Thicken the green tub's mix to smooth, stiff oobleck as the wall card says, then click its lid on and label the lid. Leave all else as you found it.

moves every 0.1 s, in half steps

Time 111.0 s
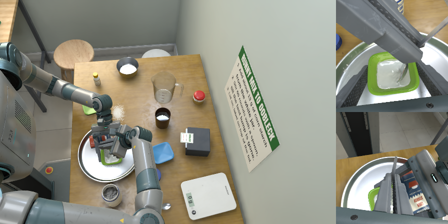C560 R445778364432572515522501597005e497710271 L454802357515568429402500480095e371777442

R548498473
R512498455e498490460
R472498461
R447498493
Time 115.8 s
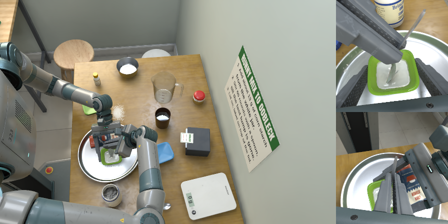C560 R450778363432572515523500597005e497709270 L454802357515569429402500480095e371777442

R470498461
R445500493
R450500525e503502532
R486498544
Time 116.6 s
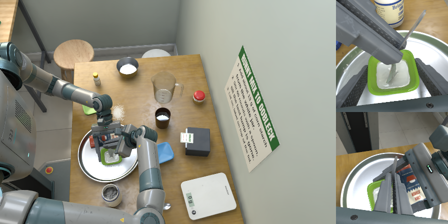C560 R450778363432572515523500597005e497709270 L454802357515569429402500480095e371777442

R472498461
R445500493
R448498525
R486498544
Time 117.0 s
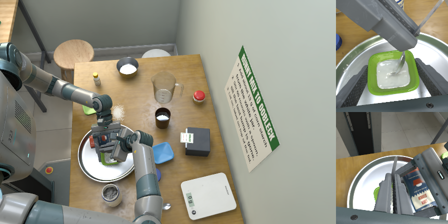C560 R444778360433572516523500597005e496710267 L454802357515569429402500479095e371777442

R526498538
R551498505
R547498471e499492474
R512498455e498490460
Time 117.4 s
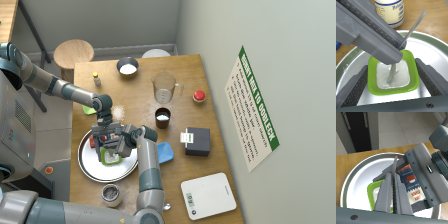C560 R450778363432572515523500597005e497710270 L454802357515569429402500480095e371777442

R472498461e497496466
R445500493e500502500
R448500525
R486498544
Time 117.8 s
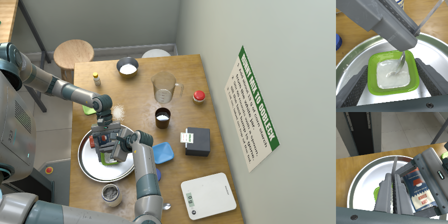C560 R444778360433572516523500597005e497709267 L454802357515569429402500479095e371777443

R526498538
R551498505
R547498471
R510498455
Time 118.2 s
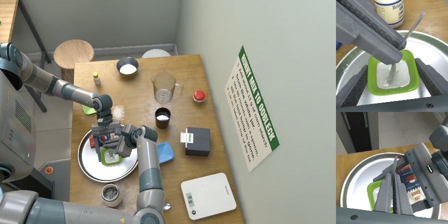C560 R450778363432572515523500597005e497710270 L454802357515569429402500480095e371777442

R470498461
R445500493
R450498525e501506534
R486498544e505502546
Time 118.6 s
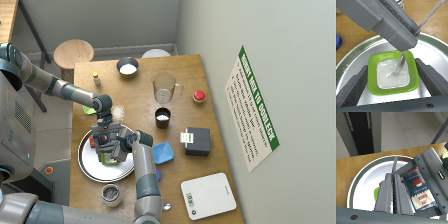C560 R444778360433572516523500597005e496710267 L454802357515569429402500479095e371777443

R526498538e504498538
R551498505e502494504
R548498473
R512498461
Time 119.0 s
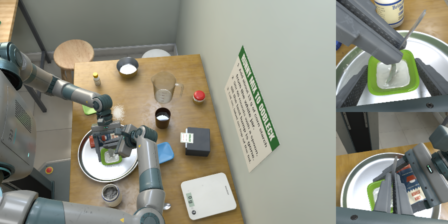C560 R450778363432572515523500597005e497709270 L454802357515569429402500480095e371777442

R477498466
R464500479
hold
hold
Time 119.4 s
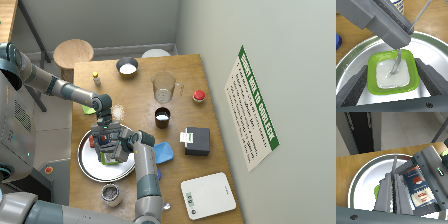C560 R447778358433572516523500597005e496709266 L454802357515569429402500479095e371777442

R498498500
hold
hold
hold
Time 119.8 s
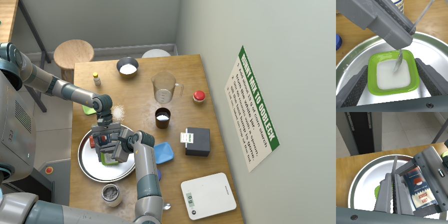C560 R447777359433572515523500597005e496709266 L454802357515569429402500480095e371777442

hold
hold
R481500514
R471500529
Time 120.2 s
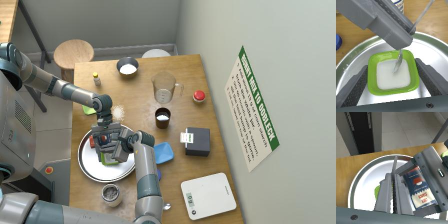C560 R446777359433572516523500597005e496709266 L454802357515569429402500480095e371777442

R490500537
R525498532
R549498503
R548498473
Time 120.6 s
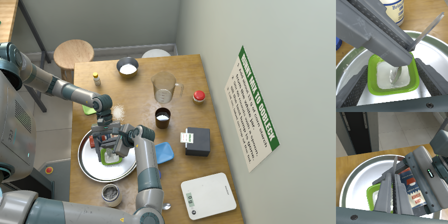C560 R448778364432572515522501597005e497710271 L454802357515568429402500480095e371777442

R510498457e498490460
R472498461e497494466
R447498493
R450498525
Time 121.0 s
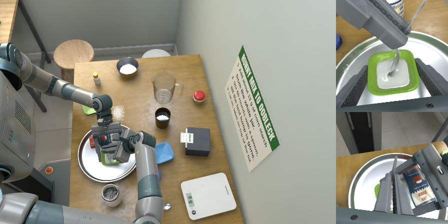C560 R447778358433572516523500597005e496709265 L454802357515569429402500479095e371777442

R486498542
R526498536
R549498505
R548498473
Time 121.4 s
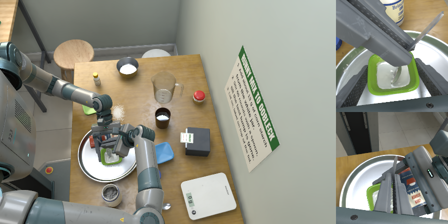C560 R448777364432572515522501597005e497710271 L454802357515568429402500480095e371777442

R510498457
R472498461e499492466
R445500493
R450500525
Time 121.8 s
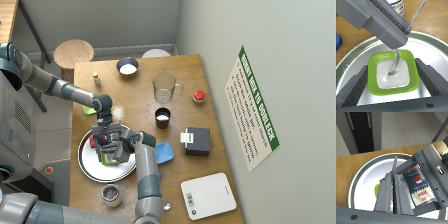C560 R447778358433572516523500597005e496709265 L454802357515569429402500479095e371777442

R486498542
R526498536
R551498505
R548498473
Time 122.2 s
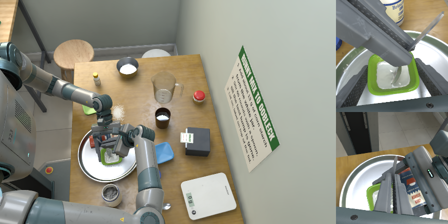C560 R448778364432572515522501597005e497710271 L454802357515568429402500480095e371777442

R510498457
R470498461
R445500493
R450498525
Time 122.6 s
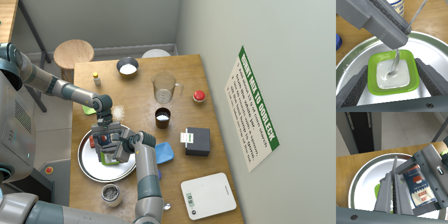C560 R447778358433572516523500597005e496710265 L454802357515569429402500479095e371777442

R486498544e505502546
R526498538e506494538
R551498505
R548498475
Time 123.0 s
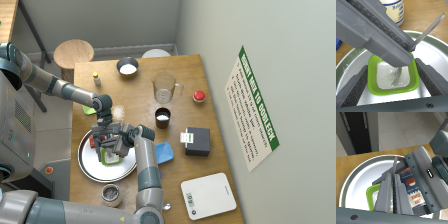C560 R448778364432572515522501597005e497710271 L454802357515568429402500480095e371777442

R515494470
R480490484
R468476499
R478464504
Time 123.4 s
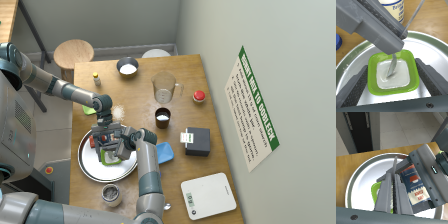C560 R448776361433572516523500597005e497709268 L454802357515569429402500479095e371777442

R492446503
R496440500
R498452498
hold
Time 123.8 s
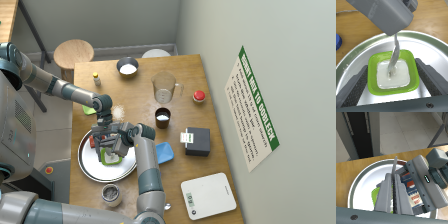C560 R447767362433572516523500597005e498704268 L454802357515568429402500480095e371777442

hold
hold
hold
hold
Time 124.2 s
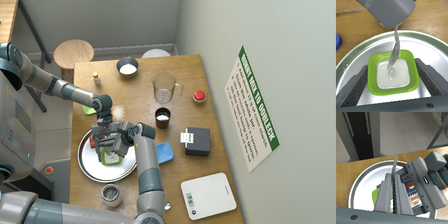C560 R447766361433572515523500597005e498703268 L454802357515568429402500480095e371777442

hold
hold
L498502498500500500522
hold
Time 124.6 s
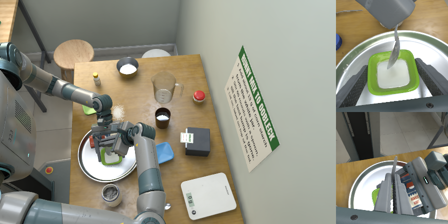C560 R447766361433572515523500597005e498704268 L454802357515569429402500480113e371777442

L498500498
hold
R500490498
R500472498498500500500
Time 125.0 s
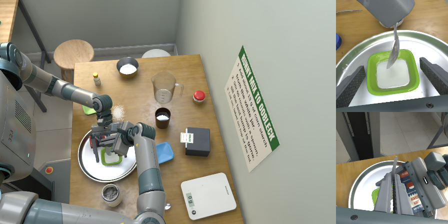C560 R447766361433572515523500597005e498703267 L454802357515568429402500480117e371777442

R512466497484510500500
R533478493460528498500e513446529
R555500489433546497500e516428545
R571520485415560492500
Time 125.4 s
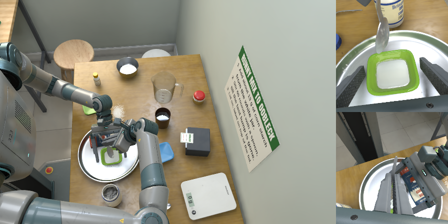C560 R452763360434575510535519592005e500695271 L454802357515569429402500480117e371777442

R579534484406570487500
R579544484403574479500
R577554486405576473500
R571562487408578467500 L498498500
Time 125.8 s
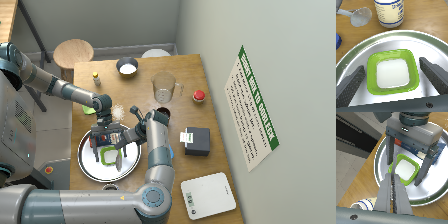C560 R465770358442581492569555547005e502685284 L454802357515569429402500480117e371778442

R567570489412580463500e491470607 L497490508
R563574490415580456500 L494476523
R548576493419580452500 L485460532500498498500
R522576498422580447500 L473446533498494498500
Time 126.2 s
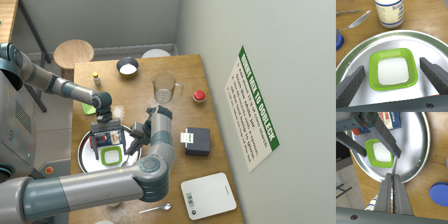C560 R477782356452584473588544481005e499681302 L453799360515569429402500479117e370776445

R494572501430574447500 L464440506494486497500
R476566502445560453500e472534583 L462444460489476495500
R474558503462542464500e480556546 L477458408487470495500
R482552500e491574509 L505474369487470495500
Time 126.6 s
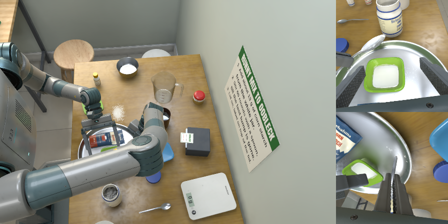C560 R475794357463583459579505439005e495685318 L447790356525565428405501468117e361777441

R492548497e495576490 L532486354487474495500
R498546498e495568488 L538490354489478495500
R500538498 L528490377492482497495
R498528500 L513490410494488497500
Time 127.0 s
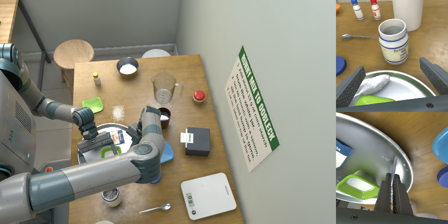C560 R474803357464583458577501436005e494697316 L453788332537559428411501455112e359785415

R498516500 L505490447496492498500
L499496474
hold
hold
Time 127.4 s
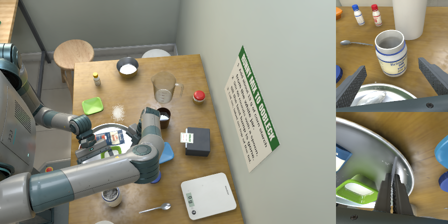C560 R474805357464583458577501436005e494699317 L453787325540558428412500452112e358785407

hold
hold
R498500498
hold
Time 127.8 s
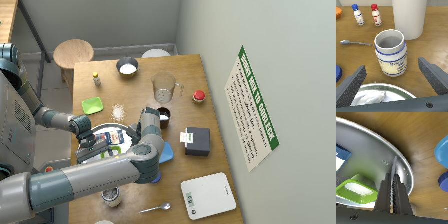C560 R474805357464584458577501436005e494699317 L453787325540558428412500452112e358785407

hold
R498500498498502500512
hold
hold
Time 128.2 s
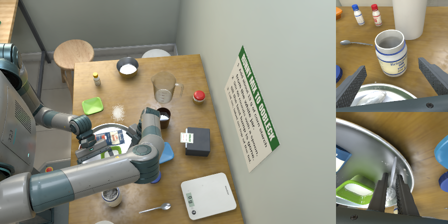C560 R474805357464583458576500435017e494699317 L453787325540558428412500452112e358786407

R498498498500500500500
R498490498 L501502492
R500474498 L506510479
R506456495506494499500 L514522462e516502480
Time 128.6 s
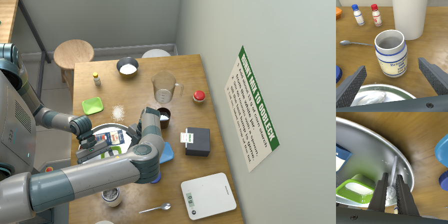C560 R474804357464583458576500435017e494698317 L454788324540558428412500452112e358786406

R519442488514484501500 L521532448500502500500e521504470
R542448474530464501500 L526538441e525504463
R572466457548440499500 L527540443e520504460
R597484442560418496500 L523536449e519502464
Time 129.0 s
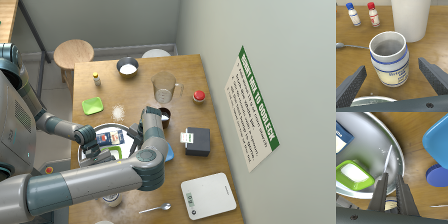C560 R480796354471589465587509451017e498688306 L458794315539557428412500453112e361786400

R608492437563406490500 L520532458e515502470
R604494437561402484540 L517524466e514502477
R590496439554402479540 L512518477e510500483
R565496449542418480540 L507510487e507500491
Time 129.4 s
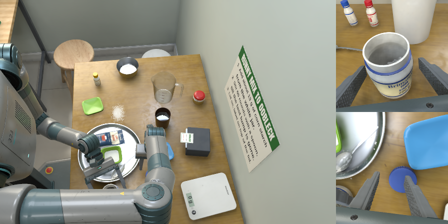C560 R498795343492599489599509509057e502681279 L461799309539558428412500453112e364786395

R537496470525448485540
R513498489511478493522 L498500498500500500460
L498498502500500500460
L498498502500500500468
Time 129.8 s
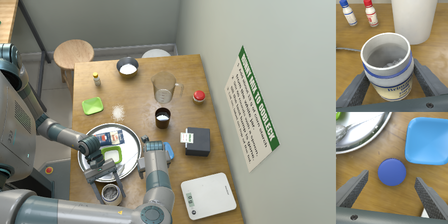C560 R503795339500600500595500532100e501680268 L462800308539558428412500453077e364786395

hold
hold
R498498500
hold
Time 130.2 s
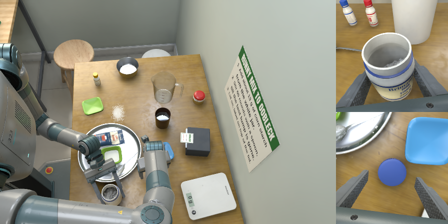C560 R503795339500600500595500532100e501680268 L462800308539558428412500453077e364786395

hold
hold
hold
R498498502 L498498502
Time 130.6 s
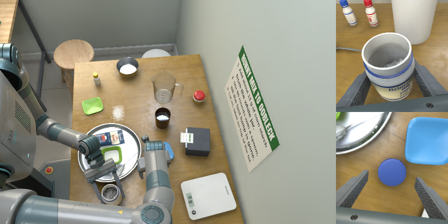C560 R503795339500600500595500532100e501680268 L462800308539558428412500453077e364786395

hold
hold
L498498502
hold
